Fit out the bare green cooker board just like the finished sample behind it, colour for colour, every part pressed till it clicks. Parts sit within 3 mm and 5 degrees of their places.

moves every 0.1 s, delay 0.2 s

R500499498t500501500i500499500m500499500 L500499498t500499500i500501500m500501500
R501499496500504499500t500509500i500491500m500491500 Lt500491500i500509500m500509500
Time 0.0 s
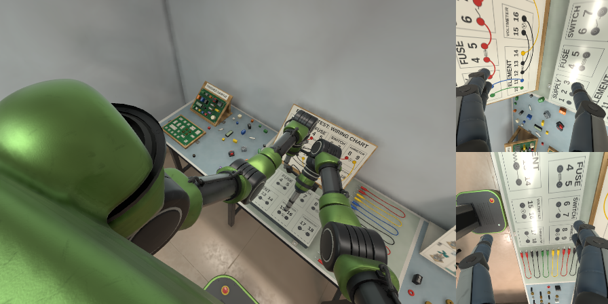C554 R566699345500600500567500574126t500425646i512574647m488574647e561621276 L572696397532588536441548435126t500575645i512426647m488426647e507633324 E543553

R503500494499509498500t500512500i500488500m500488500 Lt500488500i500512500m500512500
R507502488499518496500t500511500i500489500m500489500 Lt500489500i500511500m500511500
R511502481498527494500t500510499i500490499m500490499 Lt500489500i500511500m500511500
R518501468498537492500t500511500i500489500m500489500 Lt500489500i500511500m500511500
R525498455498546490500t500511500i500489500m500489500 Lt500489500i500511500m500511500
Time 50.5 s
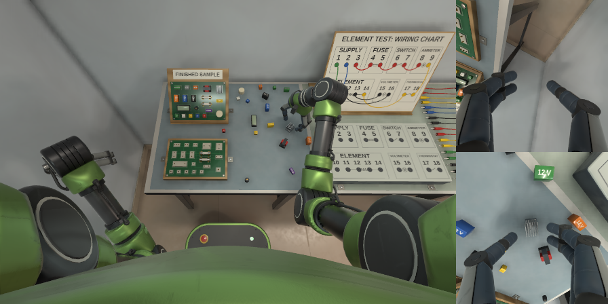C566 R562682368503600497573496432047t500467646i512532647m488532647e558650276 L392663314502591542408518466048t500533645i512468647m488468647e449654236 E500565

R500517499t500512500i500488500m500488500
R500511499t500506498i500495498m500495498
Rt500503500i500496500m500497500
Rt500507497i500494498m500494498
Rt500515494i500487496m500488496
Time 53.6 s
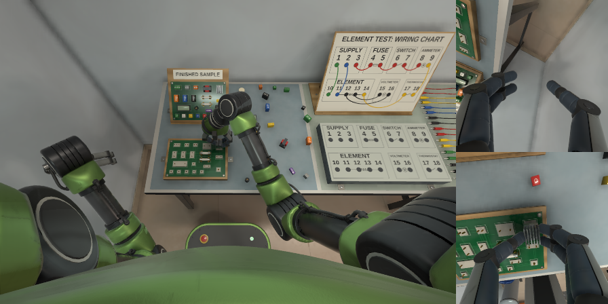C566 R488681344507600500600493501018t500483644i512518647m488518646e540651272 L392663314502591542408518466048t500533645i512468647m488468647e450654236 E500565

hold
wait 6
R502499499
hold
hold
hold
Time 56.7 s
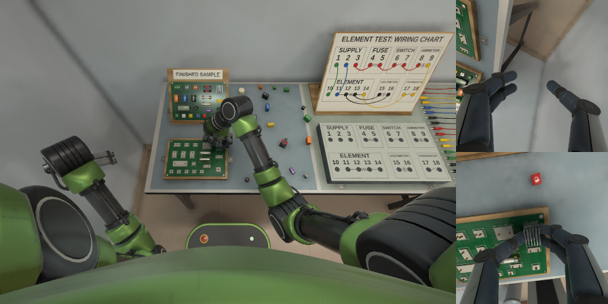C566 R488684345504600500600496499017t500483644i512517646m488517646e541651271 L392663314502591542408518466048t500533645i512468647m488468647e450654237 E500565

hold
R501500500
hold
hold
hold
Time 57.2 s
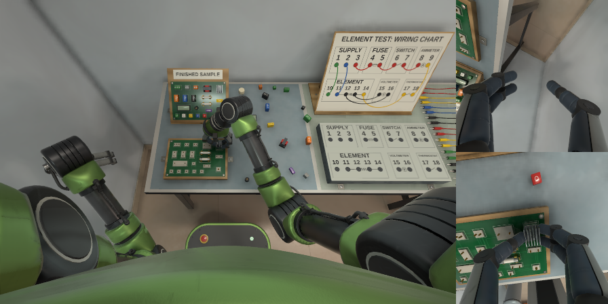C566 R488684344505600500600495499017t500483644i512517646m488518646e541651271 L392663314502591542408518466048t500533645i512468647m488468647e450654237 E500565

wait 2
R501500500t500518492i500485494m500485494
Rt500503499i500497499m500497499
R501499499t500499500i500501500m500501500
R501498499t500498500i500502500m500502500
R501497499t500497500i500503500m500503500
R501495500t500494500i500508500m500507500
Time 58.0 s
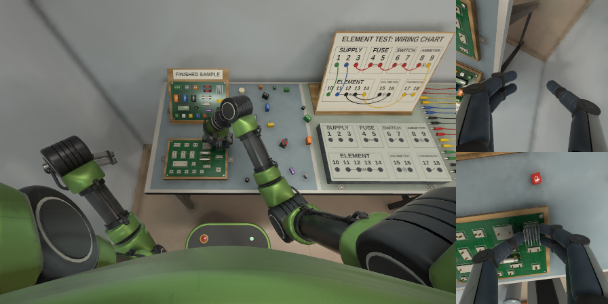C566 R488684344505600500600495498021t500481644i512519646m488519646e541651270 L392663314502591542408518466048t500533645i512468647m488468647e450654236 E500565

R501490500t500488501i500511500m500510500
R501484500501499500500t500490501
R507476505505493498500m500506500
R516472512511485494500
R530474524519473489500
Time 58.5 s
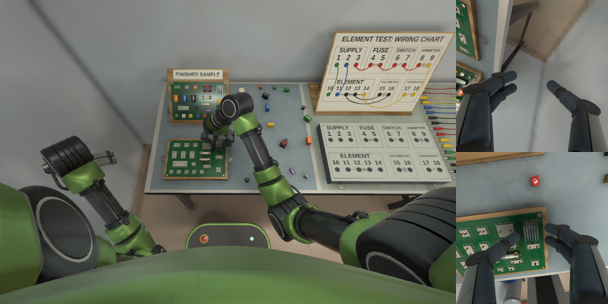C566 R488680344505600501600495499042t500469645i512529646m488529646e541651271 L392663314502591542408518466048t500533645i512468647m488468647e450654236 E500565

R542481534525463484500
R550489543526458479500
R554495547525457475500
R556499550521457473500
R557501551517457471500
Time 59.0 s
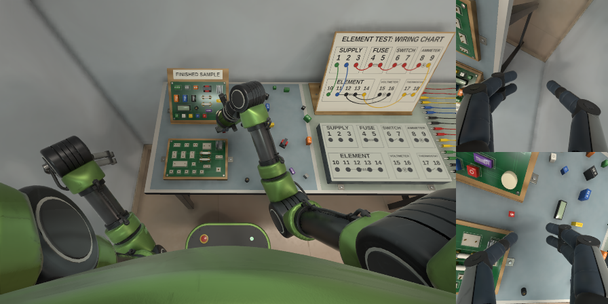C566 R504671360516591539586468541045t500468645i512530646m488530646e542650273 L392663314502591542408518466048t500533645i512468647m488468647e450654236 E500565

R557502552512458470500
R557502553508458469500
R557504553502458468500
R556505554498457467500
R556507554492455467500
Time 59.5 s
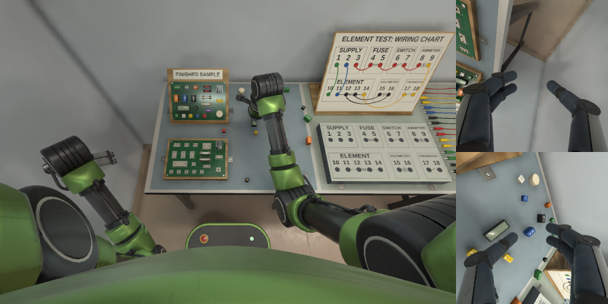C566 R529671385514571569522430568045t500468645i512530646m488531646e545649278 L392663314502591542408518466048t500533645i512468647m488468647e450654236 E500565

R555509554487454467500
R552513552482453468500
R548516548479454470500
R540518540479459475500
R531517531482466481500
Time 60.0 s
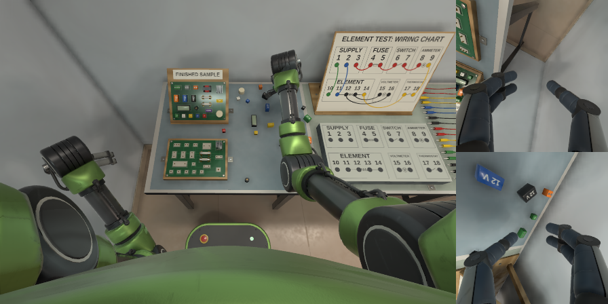C566 R553676409501579561440452563045t500468645i512530646m488531646e548639299 L392663314502591542408518466048t500533645i512468647m488468647e450654236 E500565

R520514520487475487500
R512510512491483492500
R506506505
R503502502499497498500
hold
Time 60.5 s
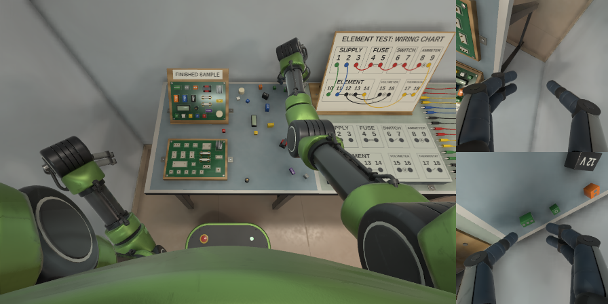C566 R564683420499591541409482537045t500468645i512530646m488531646e551624317 L392663313502591542408518466048t500533645i512468647m488468647e450654235 E500565

hold
hold
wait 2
R500507497t500508500i500492500m500492500
R499514496t500511500i500488500m500489500
R499518496t500511500i500488500m500489500
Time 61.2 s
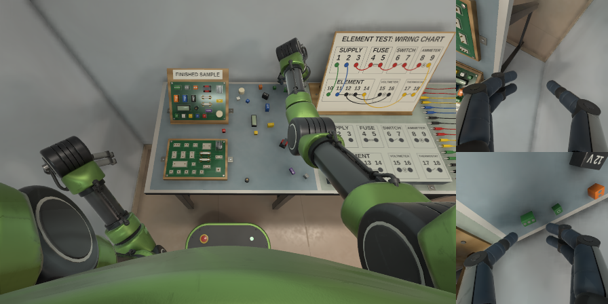C566 R564684421499591541408483536045t500468645i512530646m488530646e551623318 L392663313502591542408518466048t500533645i512468647m488468647e450654236 E500565

R500516498t500511500i500488500m500489500
R500510498t500502500i500498500m500499500
R500504499t500507497i500494498m500494498
Rt500513494i500489495m500491496
Rt500517492i500486494m500487495
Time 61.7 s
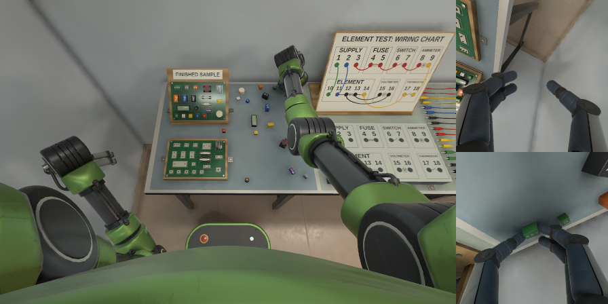C566 R564690420499591541408483536020t500481645i512518647m488518646e551623318 L392663313502591542408518466048t500533645i512468647m488468647e450654236 E500565

Rt500515494i500485494
Ri500483494
Rt500511497i500481493m500498500
R500498499i500480493
R500492499i500479492m500499500
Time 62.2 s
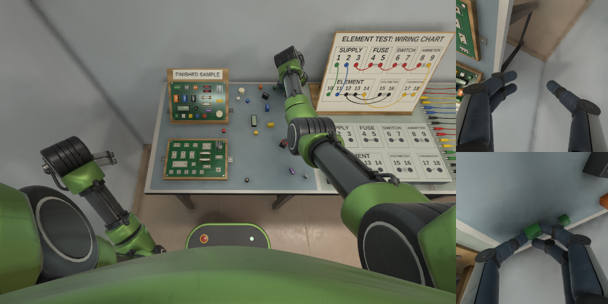C566 R564690420499591541408483536009t500487642i512520647m488506641e551622318 L392663313502591542408518466048t500533645i512468647m488468647e450654236 E500565

R500485498500501500500
R496474495504507502500t500512495i500478492m500498500
R489466490509515506500
R478463482517525512500
R467465473523534517500
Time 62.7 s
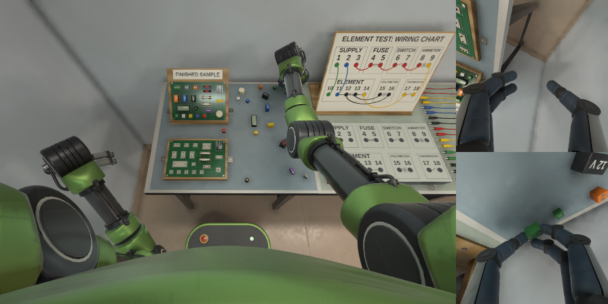C566 R563684419500590544410481540008t500486643i512520647m488504642e551624316 L392663313502591542408518466048t500533645i512468647m488468647e450654235 E500565

R457471465526539522500
R450477461526541526500
R445484458524541529500
R441489456520540530500
R439493456515538531500
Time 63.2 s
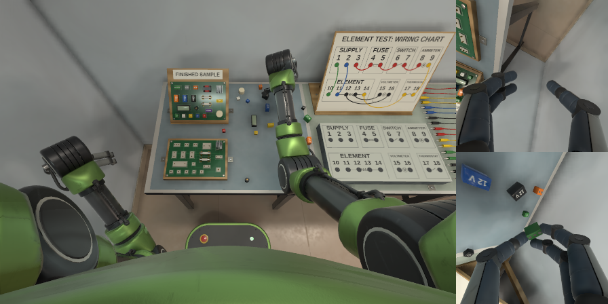C566 R546670407507570571454439564008t500486643i512520647m488503642e547640298 L392663313502591542408518466048t500533645i512468647m488468647e450654236 E500565

R438496456510536531500
R438499457505534530500
R438501458501533529500
R437503460497532528500
R436504461493532528500
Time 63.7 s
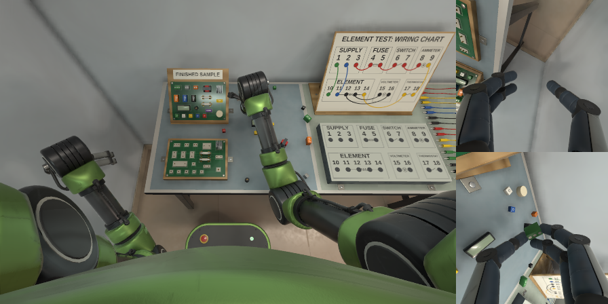C566 R519667387521563575525422558008t500486643i512520647m488503642e541648281 L392663314502591542408518466048t500533645i512468647m488468647e450654236 E500565

R436505462488531526500
R436506463485531525500
R436507464481531523500
R435507464478532521500t500512496i500477491m500499500
R435508466475534518500
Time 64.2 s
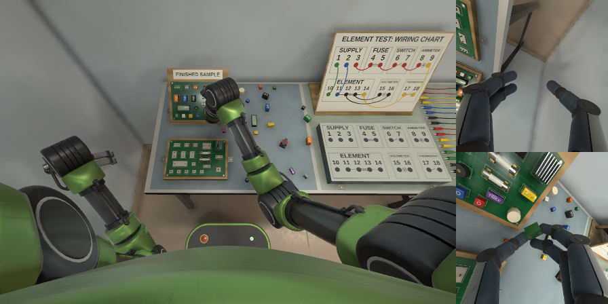C566 R491670369525582552577451541008t500486643i512520647m488503642e534647279 L392663314502591542408518466048t500533645i512468647m488468647e450654236 E500565

R435510467472535516500
R436512469468537513500
R437514470466538510500
R445516475468535506500
R455516480473529502500
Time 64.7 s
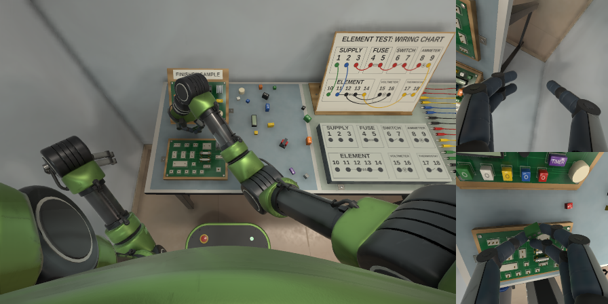C566 R462675353518598499598482504008t500486644i512519647m488503642e522640287 L392663314502591542408518466048t500533645i512468647m488468647e450654236 E500565

R469514486480521500500
R480511491487514500500
R490506495493507500500
hold
hold
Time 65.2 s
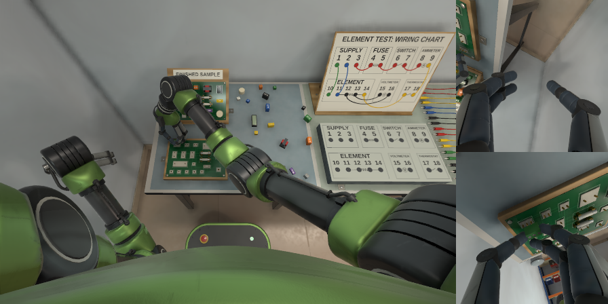C566 R445682344510591461595479475008t500486644i512519647m488503642e513630296 L392663314502591542408518466048t500533645i512468647m488468647e450654236 E500565

hold
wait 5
R500501499500501501500
R499502500
R499503500
R500502500
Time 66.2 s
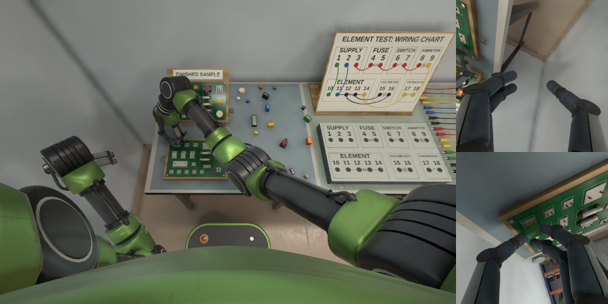C566 R444682344508591459594479474008t500486644i512519647m488503642e512630296 L392663314502591542408518466048t500533645i512468647m488468647e450654236 E500565

R501503500
R501504499
hold
R501501499
hold
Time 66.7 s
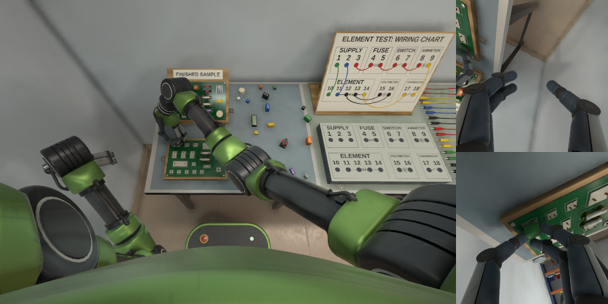C566 R444684345508591459594480473008t500486644i512519647m488503642e512629297 L392663314502591542408518466048t500533645i512468647m488468647e450654236 E500565

hold
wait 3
R501500499t500520490i500471486m500494496
R501502499t500524488i500468484m500491495
R501505499t500525487i500467483m500491495
R501506499i500465483m500495498
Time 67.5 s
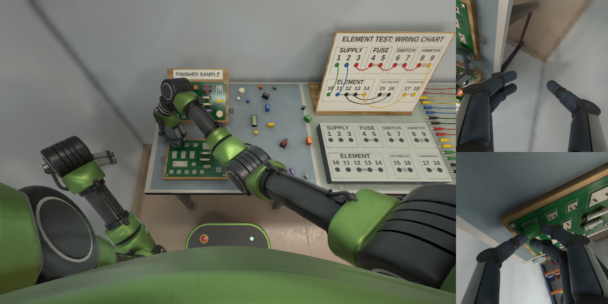C566 R444685345508591459594480473007t500486644i512519647m488502641e512629296 L392663314502591542408518466048t500533645i512468647m488468647e450654236 E500565

R501507499i500465482m500497499
R501509499t500523488
R501511499
R502512499
Rt500525485i500469488m500495498
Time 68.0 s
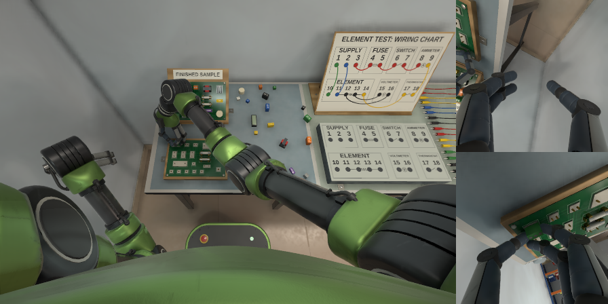C566 R444686345508591459594480473004t500488643i512520647m488498639e511629297 L392663314502591542408518466048t500533645i512468647m488468647e450654236 E500565

R500500500
hold
hold
hold
hold
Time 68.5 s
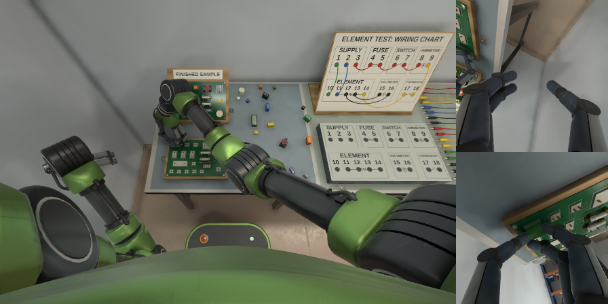C566 R443686345509591459594479474003t500490642i512522647m488499640e511628298 L392663314502591542408518466048t500533645i512468647m488468647e450654236 E500565

hold
Rt500522488i500470488m500494497
R501500500t500511495i500484496m500497499
Rt500499500i500500501m500501500
R501499499t500499500i500501500m500502500
R501499499t500498499i500503499m500503500
R501498499t500497499i500503499m500504500
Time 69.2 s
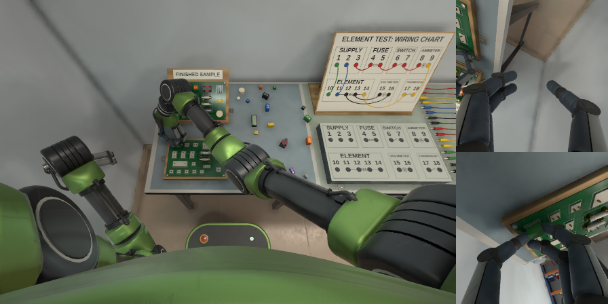C566 R443686345509591459594479474006t500488643i512523648m488500640e511628297 L392663314502591542408518466048t500533645i512468647m488468647e450654236 E500565

R502495500t500490501i500507499m500517504
R502489500t500488502m500524506
R503483499501499500500t500490503i500501500m500521506
R508474501505492502500i500497499m500512503
R516468505511483503500t500497501
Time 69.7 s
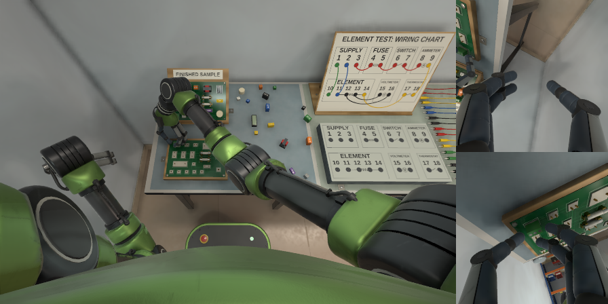C566 R444683345508591459594480473028t500478644i512530647m488517644e512629297 L392663314502591542408518466048t500533645i512468647m488468647e450654236 E500565

R529469511520471503500m500502501
R541474517527461502500i500498500
R551481523531454499500
R557486528532451495500
R562491532531451490500
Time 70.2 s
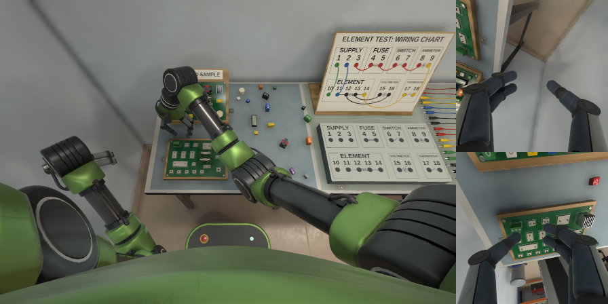C566 R455671351514599490599487507035t500474645i512526646m488525647e516634293 L392663314502591542408518466048t500533645i512468647m488468647e450654236 E500565

R565494536530453486500
R566496539527455483500
R566497541524458481500
R566499543520461479500
R566500544517463478500
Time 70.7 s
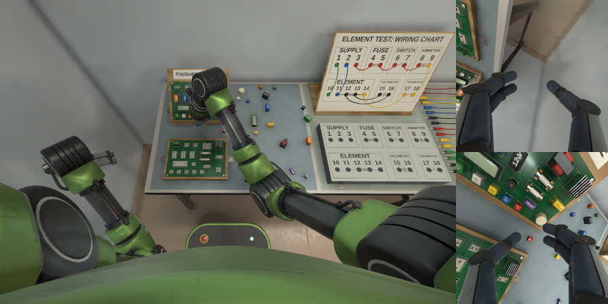C566 R483667369515586548567455560035t500474645i512525647m488526647e528643285 L392663314502591542408518466048t500533645i512468647m488468647e450654236 E500565

R566502546513464476500
R565504546509464475500
R565507547505464474500
R564509549500464473500
R563512550495463472500
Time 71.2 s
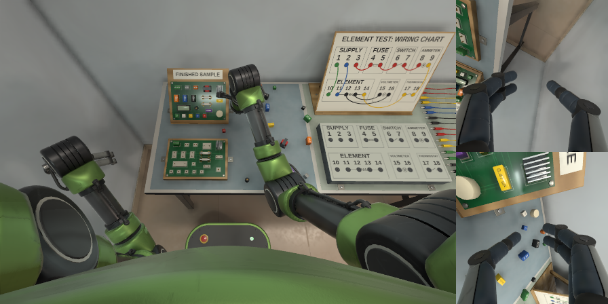C566 R511668390504569572506428569035t500474645i512525647m488526647e538645285 L392663314502591542408518466048t500533645i512468647m488468647e450654236 E500565

R561516550490461471500
R559521550485457471500
R557524548482455472500
R548524540481459476500
R537523530484466481500
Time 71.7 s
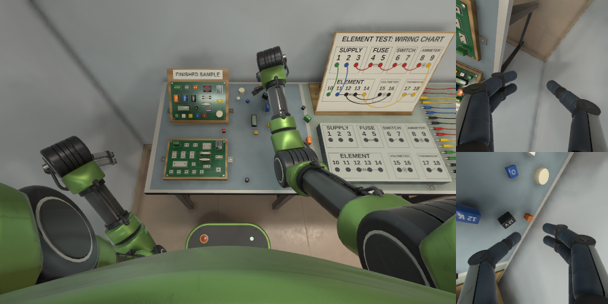C566 R538675413492578562436448557035t500474645i512525647m488526647e544637302 L392663314502591542408518466048t500533645i512468647m488468647e450654236 E500565

R524518518489476487500
R515512510493484492500
R508506504
R503502501499497498500
hold
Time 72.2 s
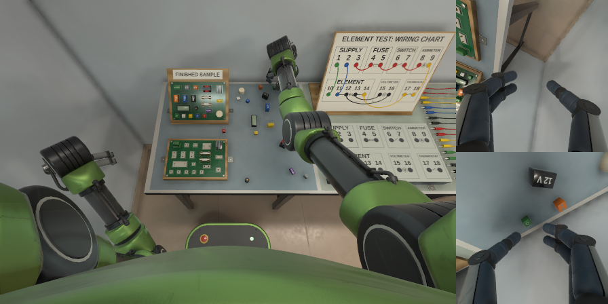C566 R551684424489591540408476530035t500474645i512525647m488526647e547620320 L392663313502591542408518466048t500533645i512468647m488468647e450654235 E500565

hold
hold
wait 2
R500506498500501500500t500504500i500495500m500495500
R499512497500502499500
R499516497500502499500t500504500i500495500m500494500
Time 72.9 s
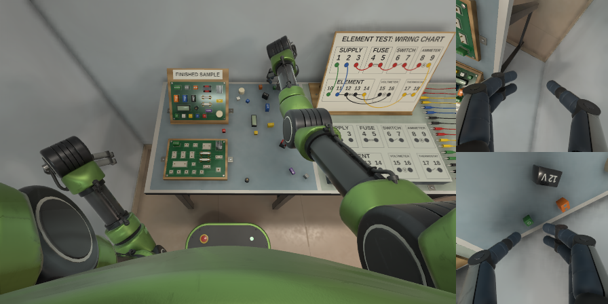C566 R551685424490591540407477529035t500474645i512525647m488526647e547618321 L392663313502591542408518466048t500533645i512468647m488468647e450654236 E500565

R499515498t500504500i500495500m500494500
R500509499t500504500i500495500m500494500
R500504499t500504501i500495500m500494500
Ri500495500m500494500
Rt500504501i500495500m500494500
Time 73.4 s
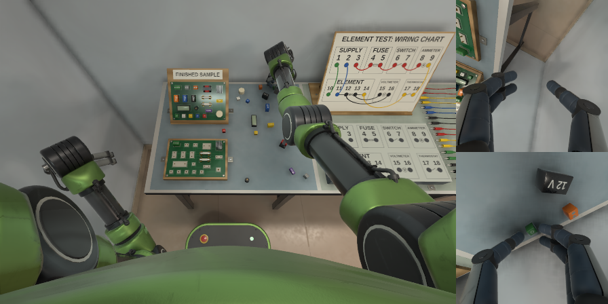C566 R551690424492591540407478531021t500479645i512518647m488518647e547616323 L392663313502591542408518466048t500533645i512468647m488468647e450654236 E500565

Rt500504500i500495500m500494500
Rt500505500i500495500m500494500
Rt500505500i500495500m500494500
R499502498t500499500i500499499m500499499
R499496498t500506497i500494497m500495497
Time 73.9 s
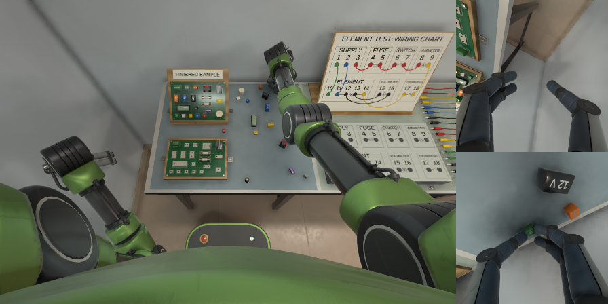C566 R551690424492591540407478531009t500485645i512512647m488510647e546616324 L392663314502591542408518466048t500533645i512468647m488468647e450654236 E500565

R498488497t500512494i500488494m500491495
R493476493499498501500t500515493i500487494m500490495
R486467486498496501500t500507497i500491496m500497498
R472467473497491501500t500504499m500501501
R460470463496487501500t500505499i500488496m500501501
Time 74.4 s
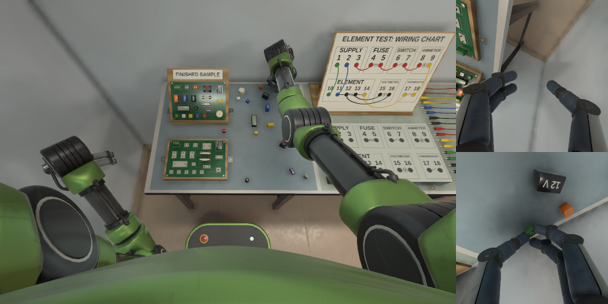C566 R550687423491591539407478530000t500489643i512512646m488500643e546618321 L392663313502591542408518466048t500533645i512468647m488468647e450654235 E500565

R451477455496483501500t500507498i500487495m500498500
R447482451497482501500t500510496i500486494m500496498
R446487448497480502500t500512494i500485493m500495497
R445490448497479502500t500514493i500483492m500495497
R445493448498479503500t500513494
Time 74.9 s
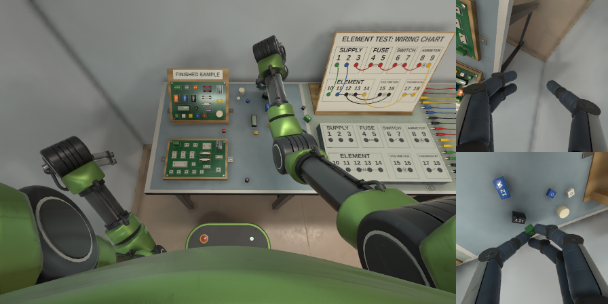C566 R532674407483593532403478512000t500488644i512512647m488500643e541632307 L392663313502591542408518466048t500533645i512468647m488468647e450654236 E500565

R445495447498479503500i500482492m500496498
R445496447499478502500i500481492
R445497447499478502500
R445499447499478502500
R445500447499478503500
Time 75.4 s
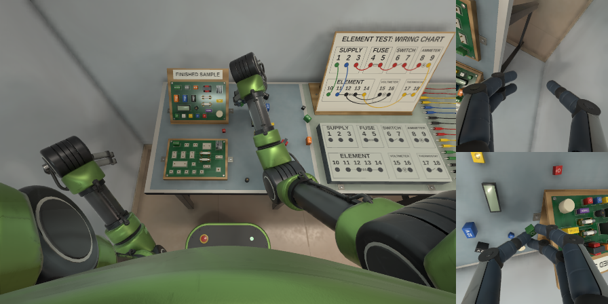C566 R507671383471593522405475481000t500490643i512512647m488498642e536642291 L392663314502591542408518466048t500533645i512468647m488468647e450654236 E500565

R446501448500477503500
R446502447500477503500
R447504447501477502500
R447505447501477502500
R447507447501477502500t500509496i500483492m500498499
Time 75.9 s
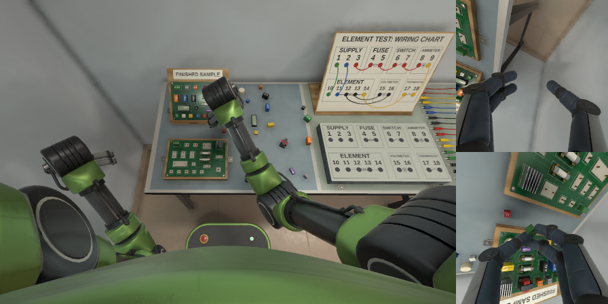C566 R482671359462592510418472450000t500490643i512512647m488498642e533647277 L392663314502591542408518466048t500533645i512468647m488468647e450654236 E500565

R447509447501476502500t500511496i500481492m500497499
R448512447501477502500t500512495i500481491m500496498
R450515448501478502500
R457517454501481502500i500481491
R466518463500484501500
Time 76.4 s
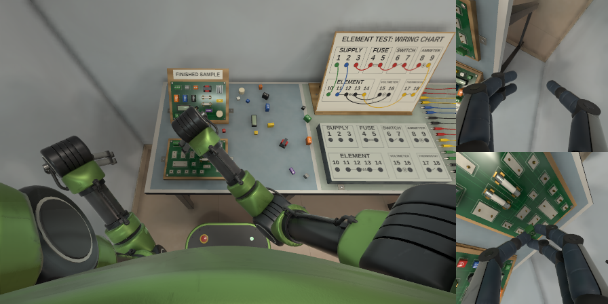C566 R458675334459591497442472423000t500489644i512512647m488498642e531650268 L392663314502591542408518466048t500533645i512468647m488468647e450654236 E500565

R477515475500489501500
R486511484500493501500
R493506491t500507498i500484493m500500501
Rt500502500i500488495m500504502
hold
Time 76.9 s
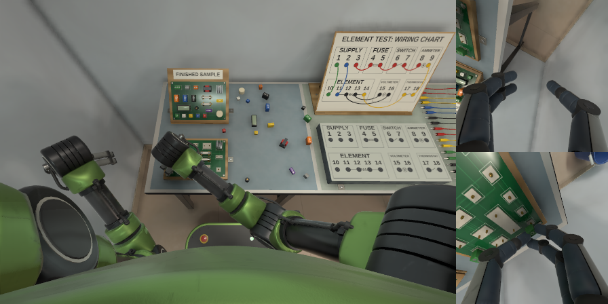C566 R443682319460591489462472412000t500489644i512512647m488498642e529650264 L392663314502591542408518466048t500533645i512468647m488468647e450654236 E500565

hold
Rt500505498i500490495
hold
hold
hold
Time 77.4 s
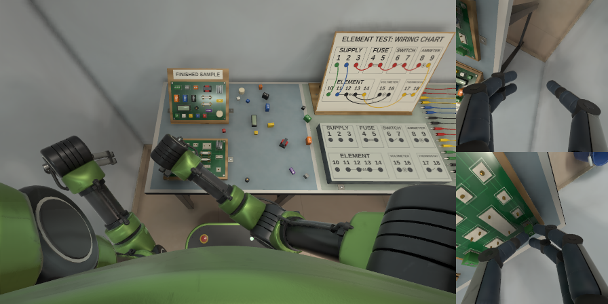C566 R442683317460591488463472412002t500487645i512510646m488501644e529650263 L392663314502591542408518466048t500533645i512468647m488468647e450654236 E500565

hold
R501499500500499498500
R501499500501498496500
R500502499
R500504499
R501504499
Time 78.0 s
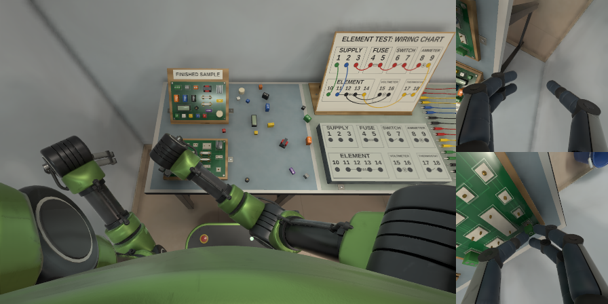C566 R442683318462592488463473411002t500487645i512510646m488501644e528650264 L392663314502591542408518466048t500533645i512468647m488468647e450654236 E500565

hold
hold
Rt500506498i500491497
hold
Rt500508497i500490496m500498499
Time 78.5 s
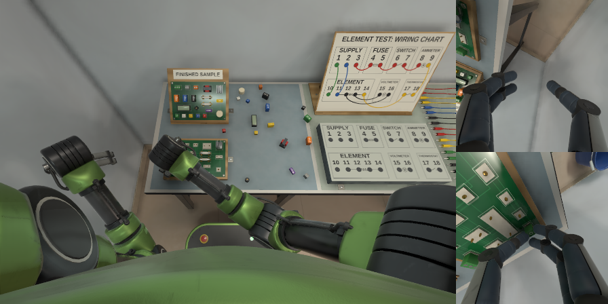C566 R442684318463592488463474411002t500487645i512510646m488501644e528650264 L392663314502591542408518466048t500533645i512468647m488468647e450654236 E500565

R501501499t500511495i500486494m500496498
R501503499t500512495m500495498
R501504499i500485494
R501503499
R501503499t500512495i500483493m500497499
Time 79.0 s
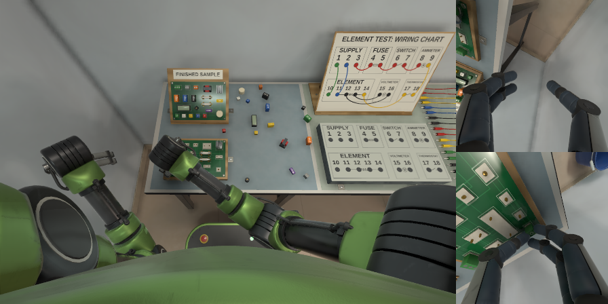C566 R442685318463592488463474411000t500488644i512511646m488499643e528650264 L392663314502591542408518466048t500533645i512468647m488468647e450654236 E500565

R501505499t500514493i500481491m500495497
R501507499t500517492i500478490m500493496
R501508499t500519490i500476488m500491495
R501508499t500521489i500473486m500489494
Rt500523487i500471484m500488492
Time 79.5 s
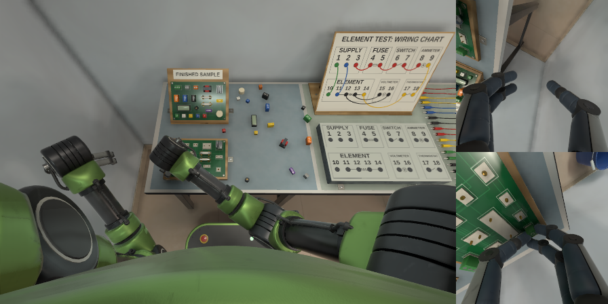C566 R442686318463592489463474411000t500490643i512512647m488497642e528650264 L392663314502591542408518466048t500533645i512468647m488468647e450654236 E500565

R501506498t500522488i500470484m500488493
hold
hold
R501502499t500511495i500484493m500495497
R501499499t500501500i500499500m500501500
R501499500t500499500i500501500m500502500
